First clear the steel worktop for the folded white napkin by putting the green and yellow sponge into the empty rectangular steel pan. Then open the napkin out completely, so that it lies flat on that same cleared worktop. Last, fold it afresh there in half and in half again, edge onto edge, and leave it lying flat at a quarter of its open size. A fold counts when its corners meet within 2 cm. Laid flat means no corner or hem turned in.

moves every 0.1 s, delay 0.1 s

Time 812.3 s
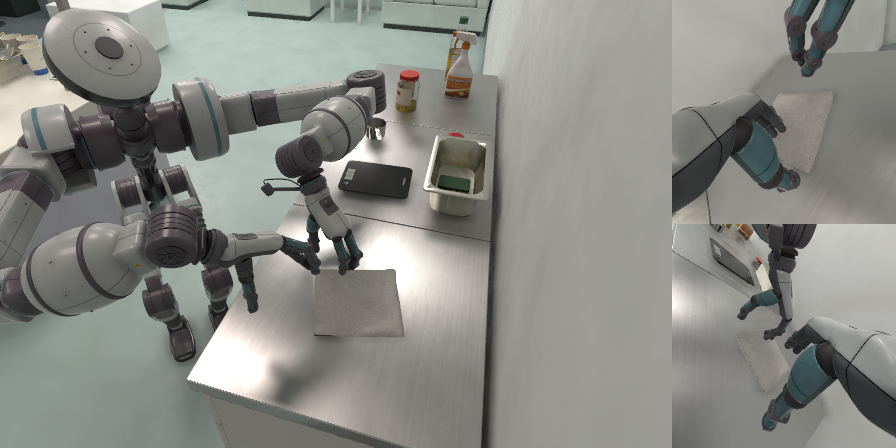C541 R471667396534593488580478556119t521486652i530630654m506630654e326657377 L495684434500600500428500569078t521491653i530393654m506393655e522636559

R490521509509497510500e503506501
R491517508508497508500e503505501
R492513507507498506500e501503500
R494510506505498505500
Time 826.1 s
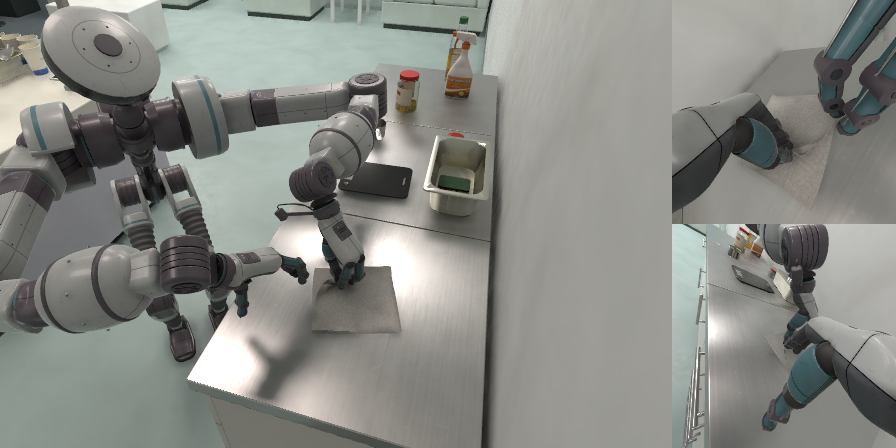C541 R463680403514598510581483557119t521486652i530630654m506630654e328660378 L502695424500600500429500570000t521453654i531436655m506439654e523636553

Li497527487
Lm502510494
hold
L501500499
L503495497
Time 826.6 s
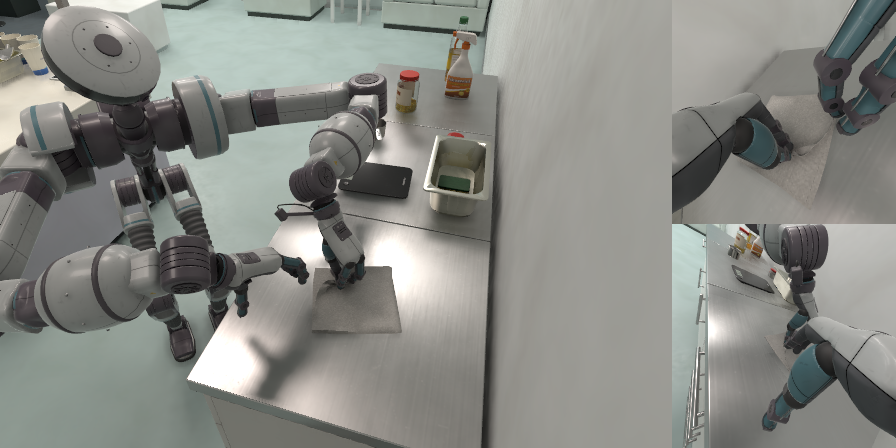C541 R463680403514598510581483557119t521486652i530630654m506630654e328660378 L502695424500600500429500570000t520451653i531437655m504442653e523636553

L505489495
L507485493
L507484493
L507484493
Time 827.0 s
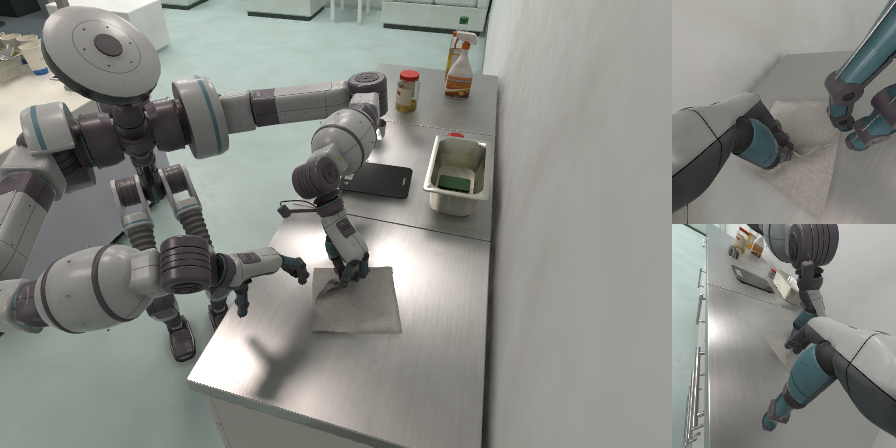C541 R463680403514598510581483557119t521486652i530630654m506630654e328660378 L505690422500600500429500570000t520451653i531437655m504442653e523635552

L507485494
L504490496
hold
hold
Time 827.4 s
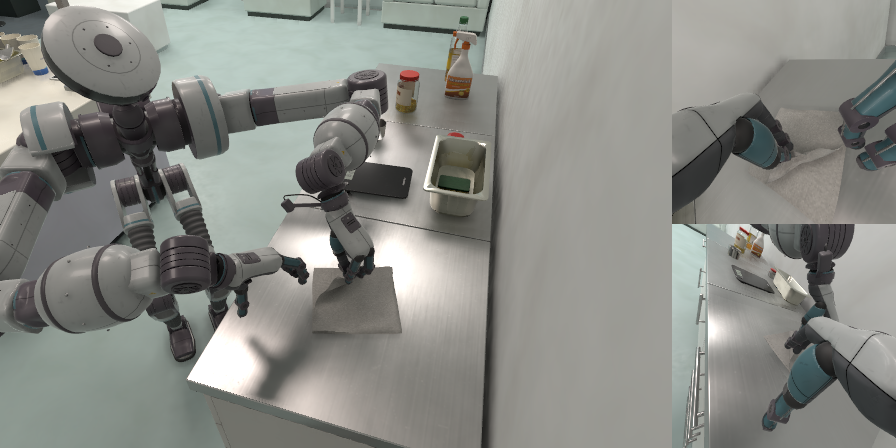C541 R463680403514598510581483557119t521486652i530630654m506630654e328660378 L507685420500600500429500570000t520451653i531437655m504442653e523632550

hold
Rt500503501i500497501m500496500 L503499496500508499500e501505504
Rt500507501i500493501m500493500 L506497492500515499500
R500500500t500510501i500490501m500490500 L507497490500517500500
Rt500511500i500490500m500490500 L507497490499517501500
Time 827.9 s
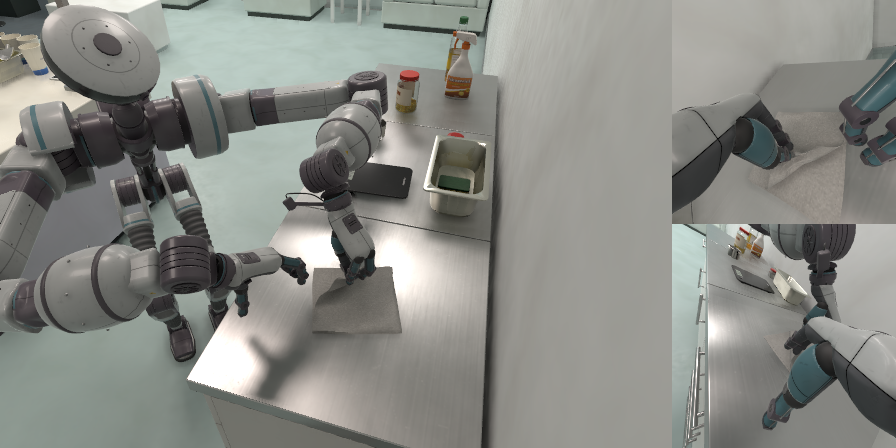C541 R463680403514598510581483557117t522489653i530626655m506627654e328660378 L508684418501600500437500578000t520450653i531437655m504442653e523633551

Rt500510500i500491500m500489500 L507496490499518500500
R501500502500501501500t500510500i500490500m500489500 L507496491499518500500
R508500511500507502500t500510500i500490500m500489500 L507496491500517500500
R515501520499514503500t500511500i500489500m500489500 L507497491500517501500e501505498
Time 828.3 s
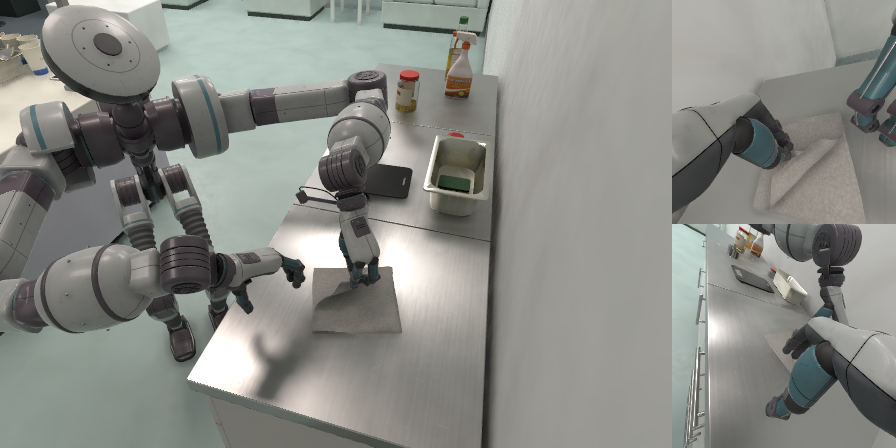C541 R463680404514599510581483556090t522503653i530613655m506613654e328660378 L511683414501600500460500592000t520450653i531438655m504441654e523633552

R518501525499518504500t500512500i500490500m500489500 L506499492500517503500
R519501526499518504500t500511500i500489500m500489500 L506500494500516505500
R519501526499518504500t500510500i500489500m500489500e517475502 L506499495500516507500
R519501525498518504500t500508500i500495500m500495500 L506500495500516508500
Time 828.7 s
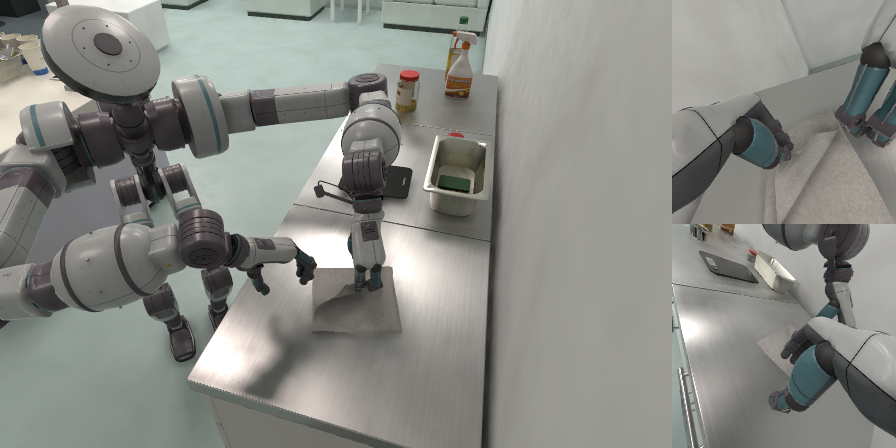C541 R470681413510599506593488535063t522516653i530600655m506599655e332653378 L513682411497600501484498599000t520450653i531438655m504441654e523635550

R519500525498518504500t500502500i500495500m500495500 L506501496501516507500
R519501526499518504500t500502500m500498500 L506500495501516507500
R519502524499519504500m500499500 L506501495501516508500t506465483
R519502522499519504500t500511498i500492498m500496499e531478511 L506501495501516508500
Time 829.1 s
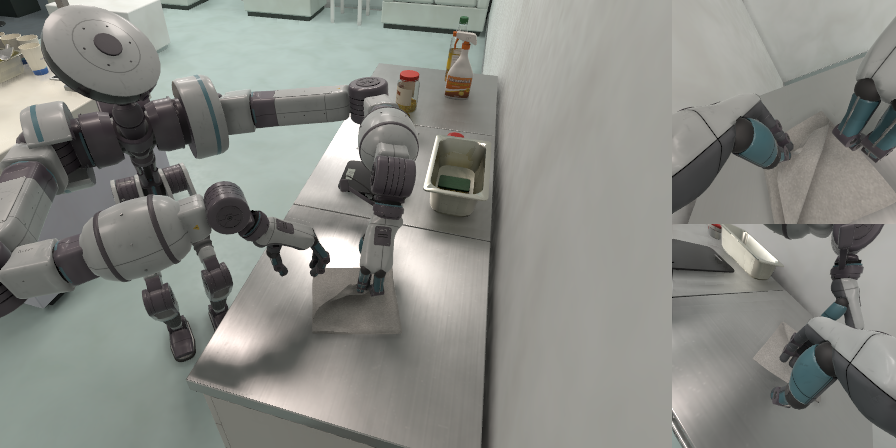C541 R478681424505600502599495509049t522522653i530592655m506592654e343643381 L515682409487599504508497600000t520450653i531438655m504441654e523636545

R516503516499518503500t500502500i500500499m500499500 L506501495501516507500
R514504509499518502500i500502500 L505501495501515507500
R511504504499519501500 L505501494501515507500
R510505501499519500500m500501500 L504502495501515507500
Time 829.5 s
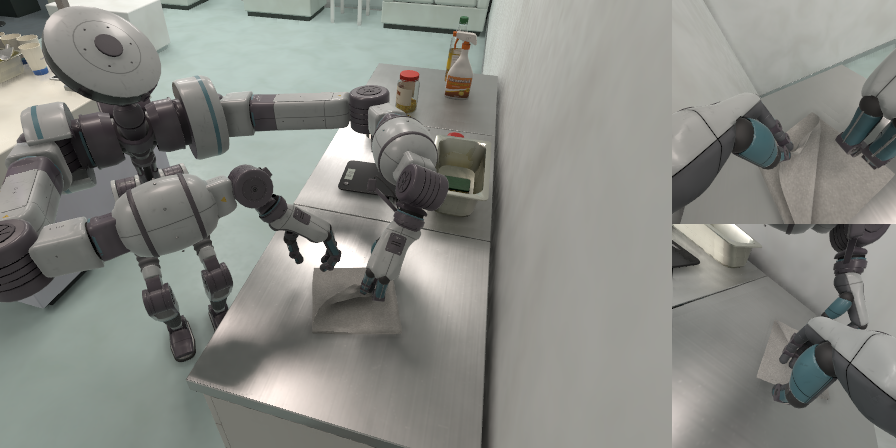C541 R485682431500600501598500481043t522527653i530590654m506590654e355636385 L517682407477597510532498595000t520449653i531438655m504441654e523639536

R510506499500518500500 L503500497500509505500
R510506498500518500500e517493509 L501500499500503502500
R510506498499519500500
R509505499499518500500
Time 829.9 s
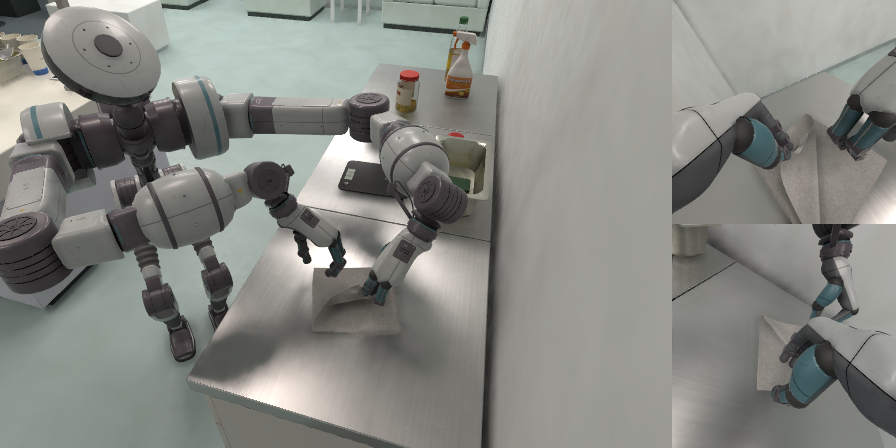C541 R490685430500600501589501454046t522525653i530591654m506591654e362633389 L518682405472595514545501589000t520449653i531438655m504441654e522640529

R505505499499511500500
L501501500
R500500500500500500500
hold
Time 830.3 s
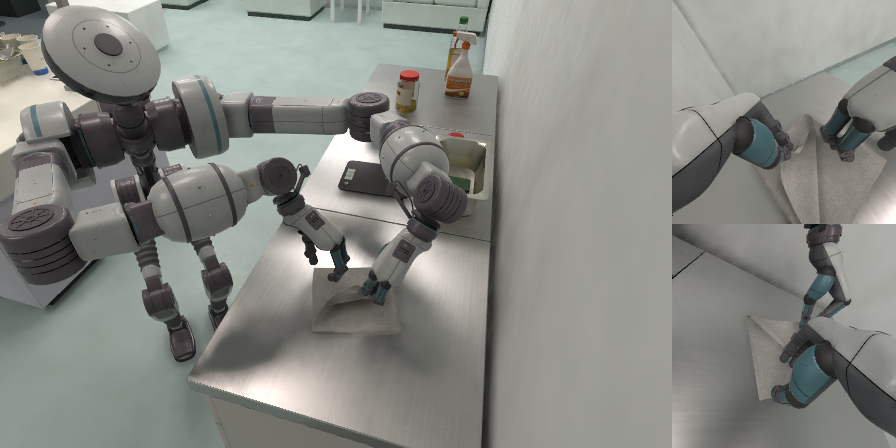C541 R492686430500600500580500440046t522525653i530591654m506591654e367633391 L518682405472595514545500589000t520449653i531438655m504441654e522640529

hold
hold
R504507502500502500500
R508513505500505500500
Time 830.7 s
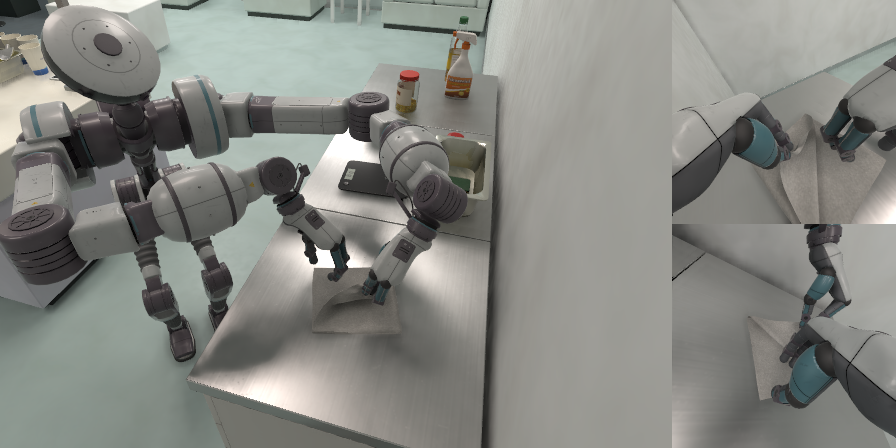C541 R492686430500600500580500440046t522525653i530591654m506591654e367633391 L518682406472595514545500589000t520449653i531438655m504441654e522640529

R508514505
R505510503500502500500
R501509500
R500509500e500500500
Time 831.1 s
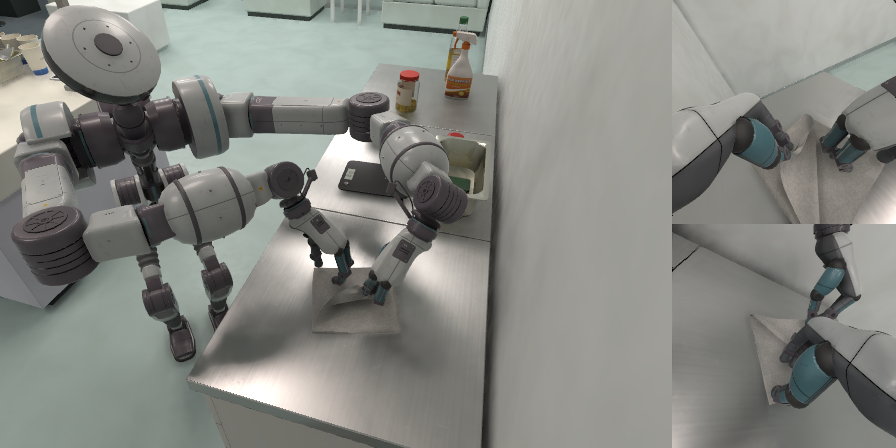C541 R495691432500600500577500436046t522525653i530591654m506591654e371635393 L518682406472595514545500589000t520449653i531438655m504441654e522640529

R500508500e500500500
R500507501
R500505500
R500505500
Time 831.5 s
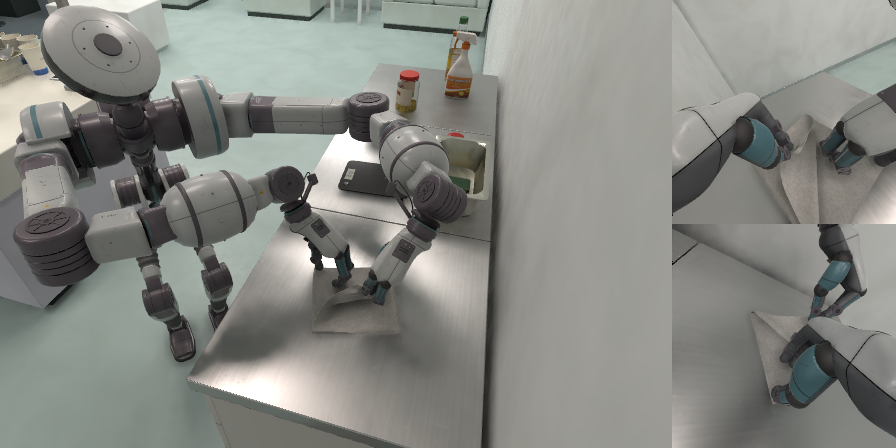C541 R495694432501600500577500436046t521525653i530591654m506591654e371636393 L518682406472595514545500589000t520449653i531438655m504441654e522640529

Rt500499500
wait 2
R500502500m500501501
R500499500
R500499500
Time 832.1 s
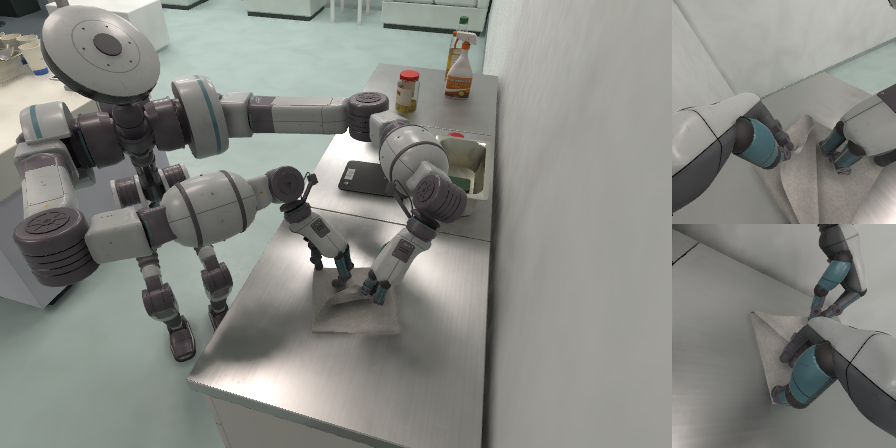C541 R495694432501600500577500436046t521525653i530591654m506591654e371636393 L518682406472595514545500589000t520449653i531438655m504441654e522640529

hold
hold
R501500499t500503500i500497500m500496500
R502500498t500507500i500493500m500494499
R503500498t500510500i500490500
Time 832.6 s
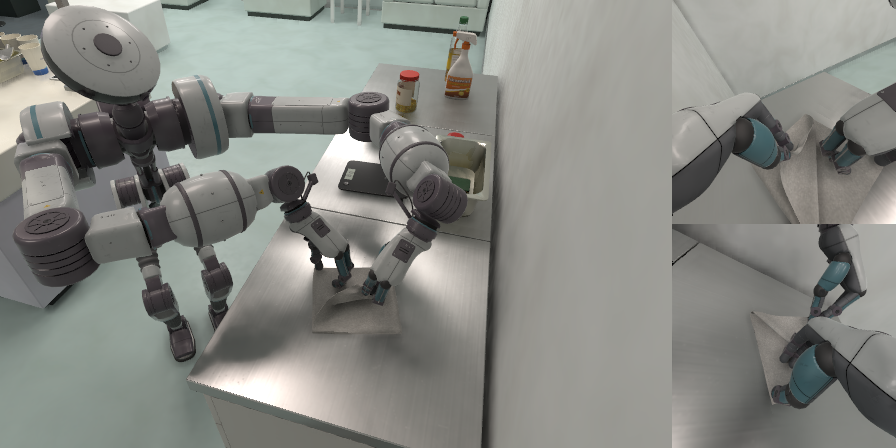C541 R495694431500600500577500436043t521526653i530590654m506590655e371636393 L518682406472595514545500589000t520449653i531438655m504441654e522640529

R503500498t500504500i500495500m500495500
R502500499t500503500i500496500m500496500
R502500499t500502500m500496500
R502500498t501511497i500492498m500497499
